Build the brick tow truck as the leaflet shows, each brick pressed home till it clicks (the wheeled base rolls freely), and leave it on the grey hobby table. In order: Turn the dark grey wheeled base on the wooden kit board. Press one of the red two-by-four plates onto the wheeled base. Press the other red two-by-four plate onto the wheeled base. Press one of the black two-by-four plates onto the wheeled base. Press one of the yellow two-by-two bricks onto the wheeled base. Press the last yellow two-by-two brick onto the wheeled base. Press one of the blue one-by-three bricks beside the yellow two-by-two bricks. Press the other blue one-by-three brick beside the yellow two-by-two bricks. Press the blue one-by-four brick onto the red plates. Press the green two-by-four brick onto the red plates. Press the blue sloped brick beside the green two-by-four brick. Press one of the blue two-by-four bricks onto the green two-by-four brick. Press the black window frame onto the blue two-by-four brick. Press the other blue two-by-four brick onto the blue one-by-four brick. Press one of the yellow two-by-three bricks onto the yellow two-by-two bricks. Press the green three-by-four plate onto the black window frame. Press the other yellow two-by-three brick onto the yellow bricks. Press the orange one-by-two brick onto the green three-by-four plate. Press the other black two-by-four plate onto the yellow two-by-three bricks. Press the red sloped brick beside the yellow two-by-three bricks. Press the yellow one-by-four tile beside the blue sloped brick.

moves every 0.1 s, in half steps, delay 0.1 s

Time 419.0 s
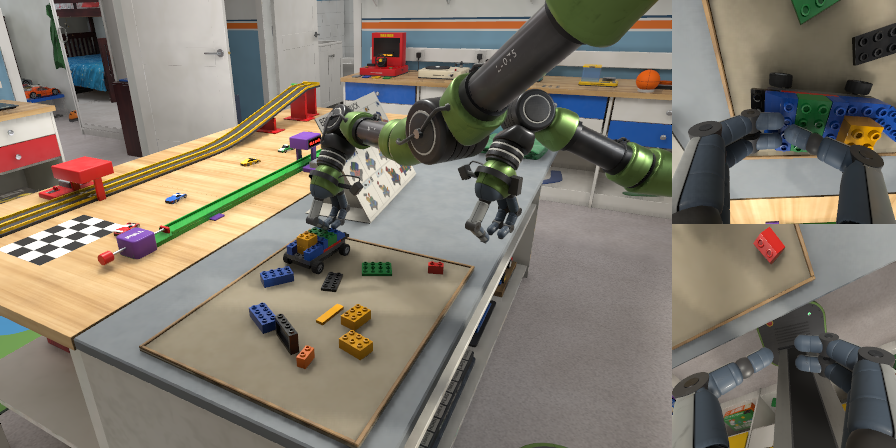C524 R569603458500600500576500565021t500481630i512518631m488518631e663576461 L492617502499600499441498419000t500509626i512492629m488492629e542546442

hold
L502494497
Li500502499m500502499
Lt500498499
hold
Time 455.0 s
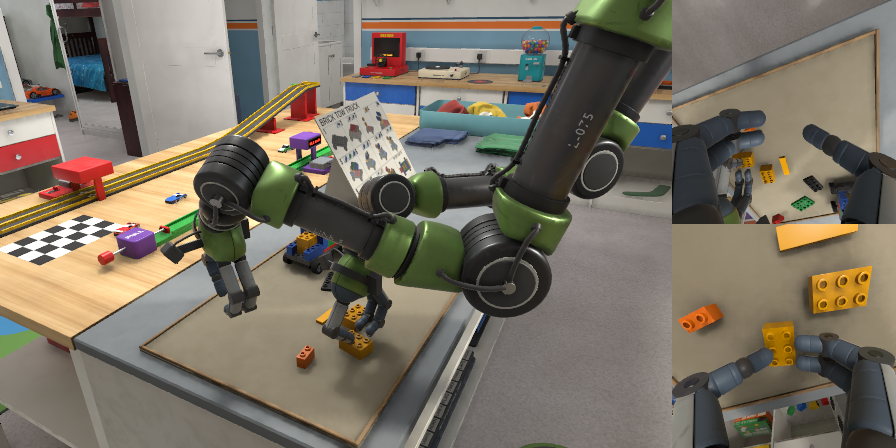C524 R506625415500600500569500572021t500481630i512518631m488518631e601564450 L457603407500600500443500582036t500527630i512474630m488473631e549574383

hold
Rt500505500i500495500m500495500
hold
Rt500505500i500495500m500495500
Rt500499500i500498500m500499500
Rt500503498i500499499m500498499
Rt500504497i500498498m500498498
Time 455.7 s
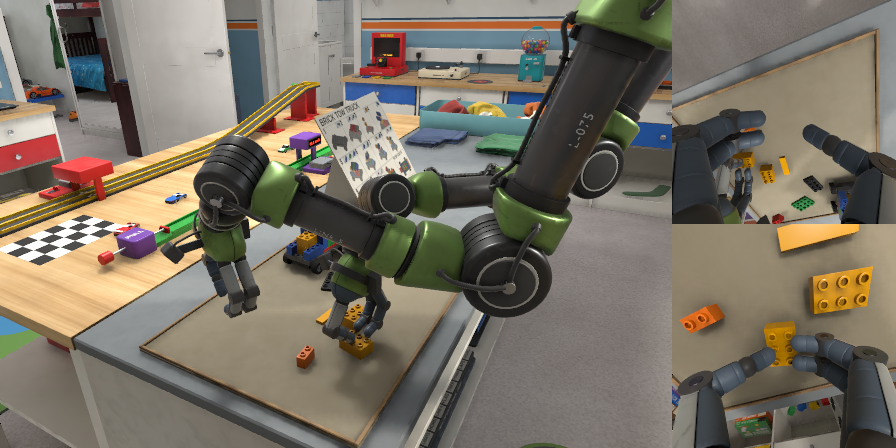C524 R505625415500600500569500572015t500483630i512515631m488515631e601564450 L457603407500600500443500582036t500527630i512474630m488473631e549574383

R503498500i500498499m500498499
R503492500
R502476501502496501500 L504496501
R500458507500492503500t500501500i500499500m500499500
R493446522500470503500t500501502i500498501m500498501
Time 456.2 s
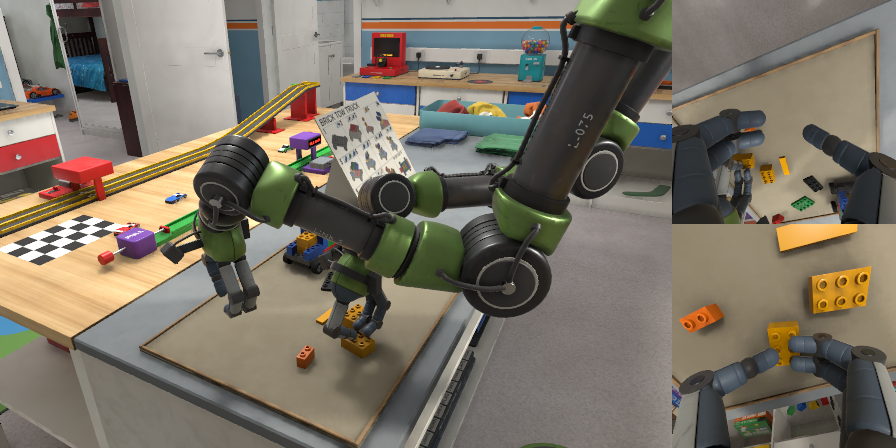C524 R506624415500600500569500572009t500487627i512513630m488513630e601564450 L457603407500600500443500582036t500527630i512474630m488473631e549574383

R490452533500454503500t500502502i500496501m500496501
R491468528499458502500t500503502i500496501m500496501
Rt500504500i500495500m500495500
Rt500505500i500495500m500495500
Rt500503500i500498500m500498500
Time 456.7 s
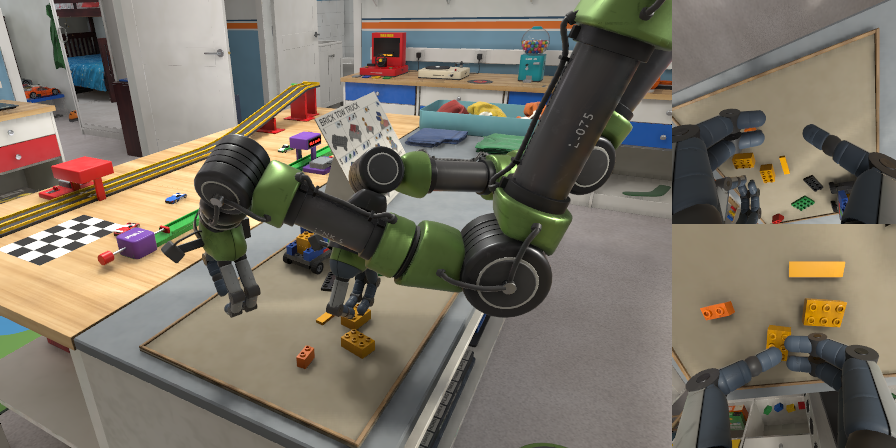C524 R504617419499600500552501586001t500490630i512508631m488509631e599563452 L458602407500600500443500582036t500527630i512474630m488473631e549574383

Rt500502499i500498499m500498499 L503498500
Rt500503498i500497498m500497498
Rt500503498
Ri500498499m500498499
Ri500499500m500499500
Rt500501500
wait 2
R508498493500512500500t500498500i500502500m500502500
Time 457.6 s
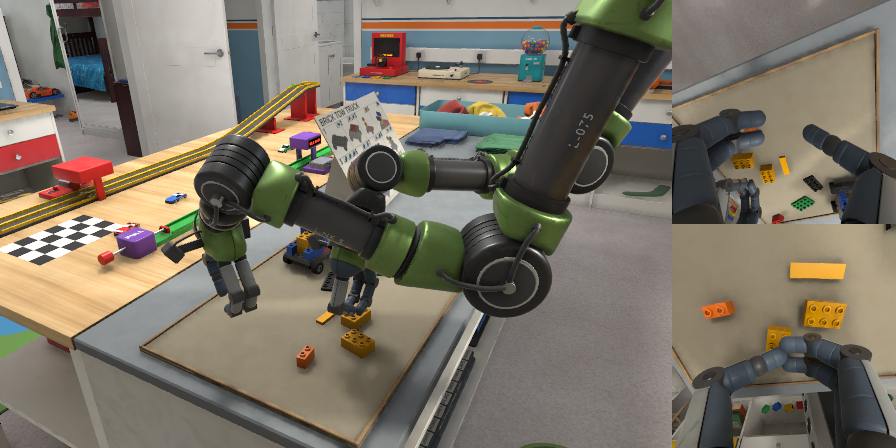C524 R504617419499600500551501586000t500494629i512504630m488504630e598562452 L458602407500600500443500582036t500527630i512474630m488473631e549574383

R515500481500528500500t500493501i500507501m500507501
R519506475501538498500t500488501i500512501m500512501
R518516476501538498500t500488501i500512501m500512501
R514520485500528500500i500508500m500508500
R509518492
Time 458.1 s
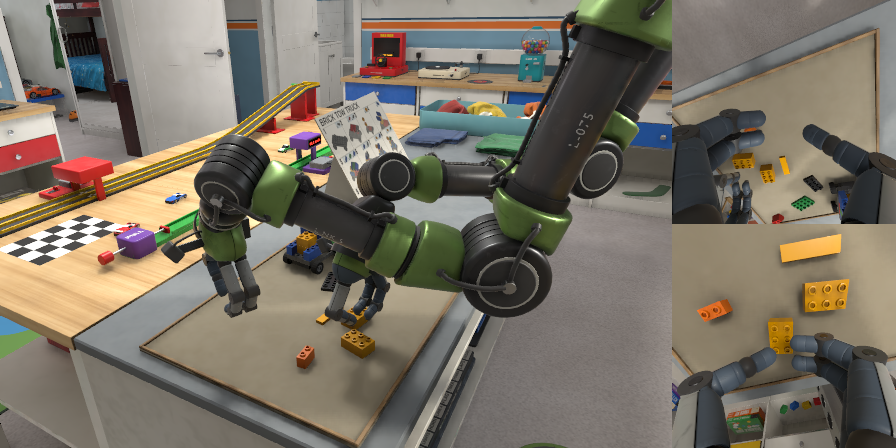C524 R506618416500600500566500575017t500482630i512516631m488516631e602564451 L458602407500600500443500582036t500527630i512474630m488473631e549574383

R504512498500506500500t500499500
hold
hold
hold
hold
R503510500
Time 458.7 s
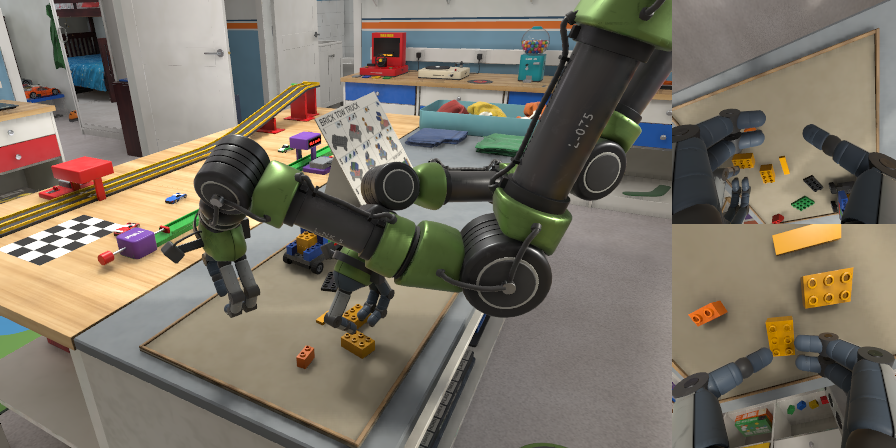C524 R507620415500600500570500572021t500480630i512518631m488518631e603565450 L458603407500600500443500582036t500527630i512474630m488473631e549574383

R500520500
R500526500
R500524500
R503518500
R503512500
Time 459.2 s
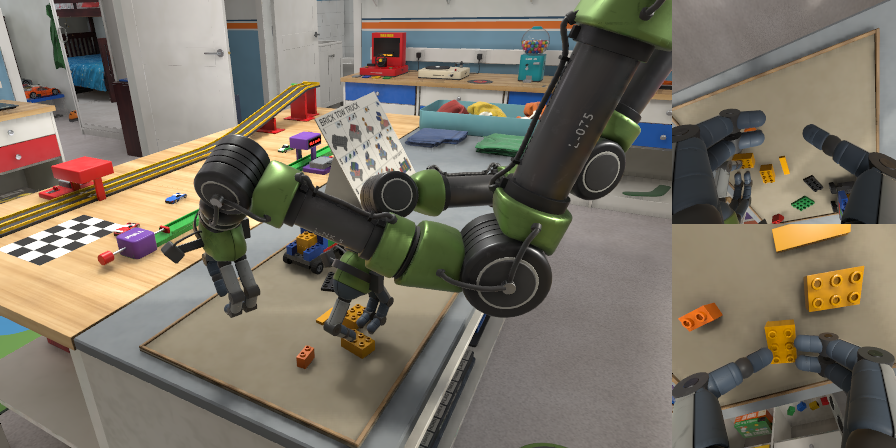C524 R506625415500600500570500572021t500480630i512518631m488518631e602564450 L458603407500600500443500582036t500527630i512474630m488473631e549574383

hold
hold
hold
Ri500496500m500496500
Ri500495500m500495500
Ri500495500m500495500
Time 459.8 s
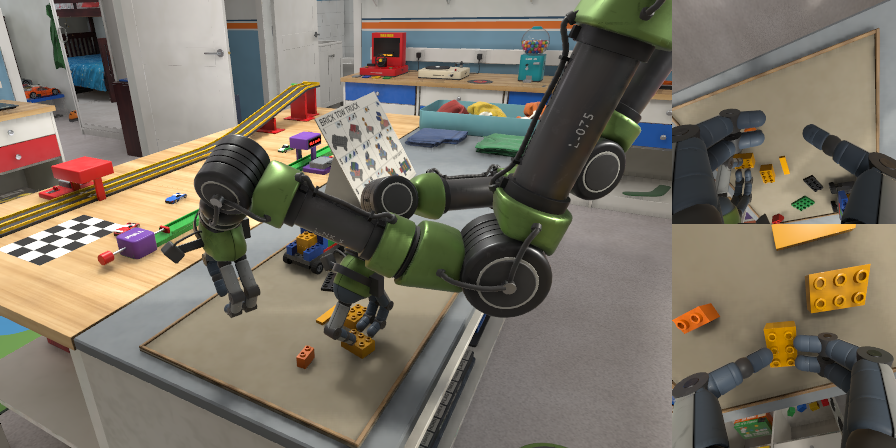C524 R506626415500600500570500572019t500480630i512517631m488517631e602564450 L458603407500600500443500582036t500527630i512474630m488473631e549574383

Rt500501500i500499500m500499500
Rt500503499i500499499m500499499
Rt500505497i500498498m500498498
Rt500504498
R503494500m500497499
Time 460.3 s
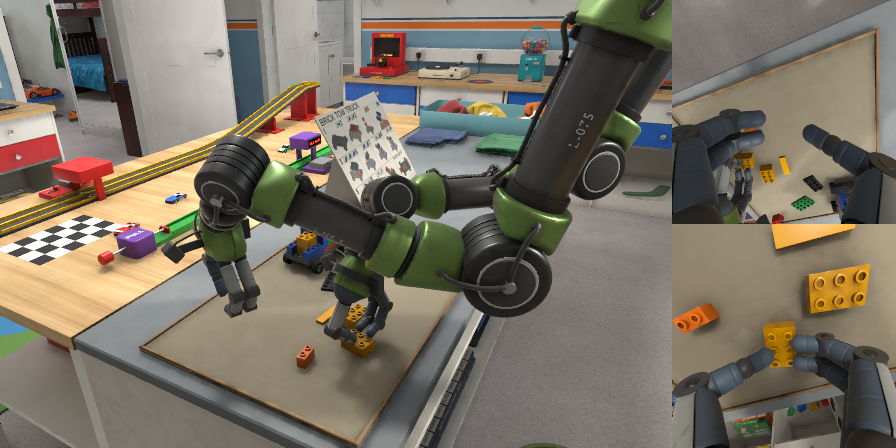C524 R506626415500600500570500572016t500482628i512515631m488515631e602564450 L458603407500600500443500582036t500527630i512474630m488473631e549574383

R503486502i500497499
R501468506499496502500t500503499
R498452513499484502500i500498499
R490446533499452502500
R482448554499418504500
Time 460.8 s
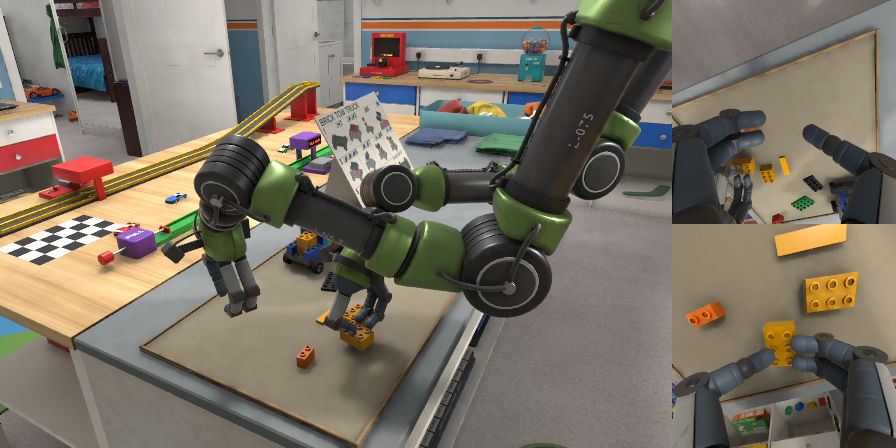C524 R506621416499600500566501575015t500482629i512515630m488515631e602565450 L458602407500600500443500582036t500527630i512474630m488473631e549574383

R476458567501394508500
R475468569500382513500
R477476563504378518500
R481478558506378525500
R483482555510380530500
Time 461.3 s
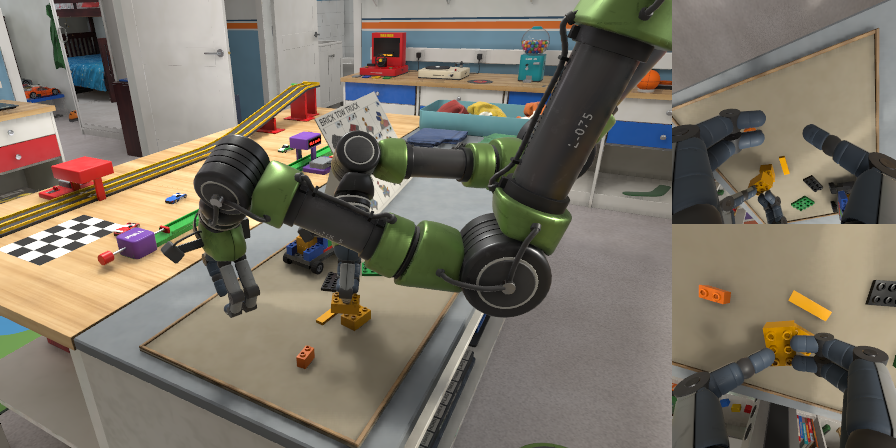C524 R501614429492600499498501600015t500482629i512515630m488515631e593559456 L457603407500600500443500582036t500527630i512474630m488473631e549574383

R484484553513384535500
R487486550521386539500
R486486548527388543500
R488486546535392547500
R489488544540394546500
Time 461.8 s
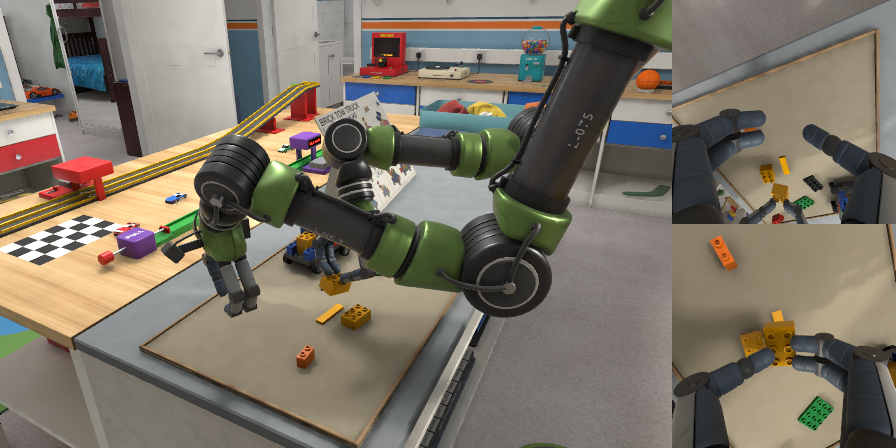C524 R497611440468595496429479567015t500482629i512515630m488515631e589556459 L458603407500600500443500582036t500527630i512474630m488473631e549574383

R489488544549396542500
R487488543555396534500
R486488545559396518500
R483486545562396504500
R482484544562396487500
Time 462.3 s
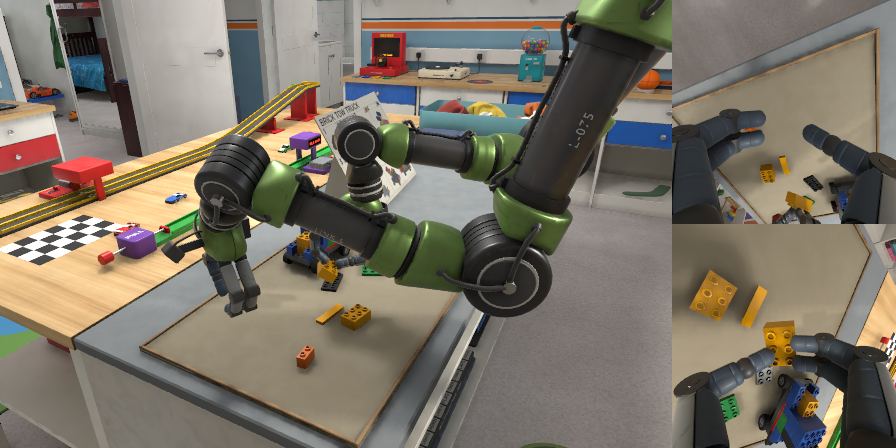C524 R493609449449586495415449492015t500482629i512515630m488515631e593560458 L458602407500600500443500582036t500527630i512474630m488473631e549574383

R482486544559396475500
R482484544554394466500
R482484547547394461500
R481484548540390460500
R482484549535388464500
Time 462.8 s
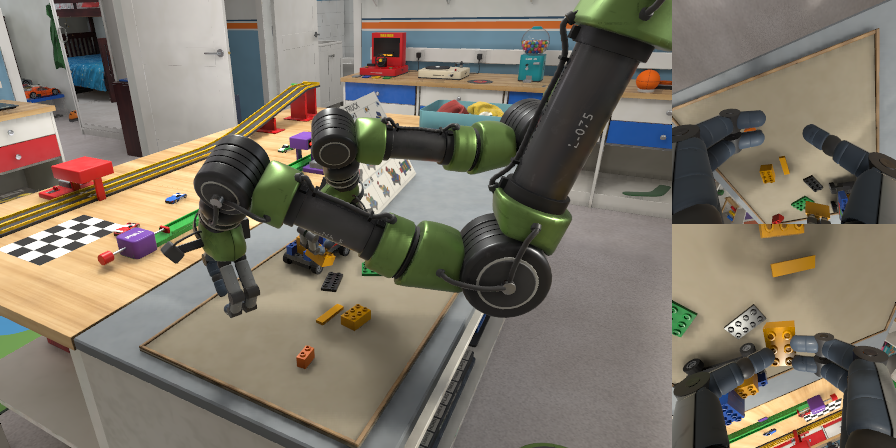C524 R489606458469595498442479421015t500482629i512515630m488515631e584552455 L458603407500600500443500582036t500527630i512474630m488473631e549574383

R481484551528384466500
R482484554523382470500
R478484559517382475500
R477484563513380480500
R475484569508378486500
